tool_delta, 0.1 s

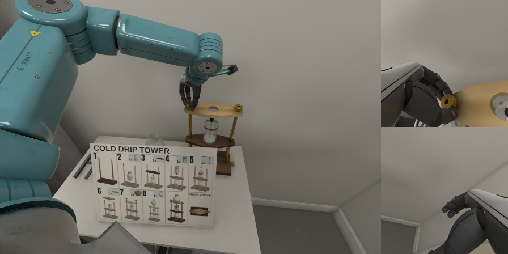R 706 255 107, 0 100 0, 55 0 84, 86, tips 15 -4 124, 24 97 126, 6 97 125. L -2 312 471, 0 100 0, 51 0 -86, 21, tips 15 -29 124, 24 -65 125, 7 -65 125. Base. Head 33 42. Camera 652, 0 67 74, 100 0 0

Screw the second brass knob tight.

R500500500500500500501t500499500i500501500m500500500 L500500500500501556485t500487496i499506498m499505498 B500500500 E499500
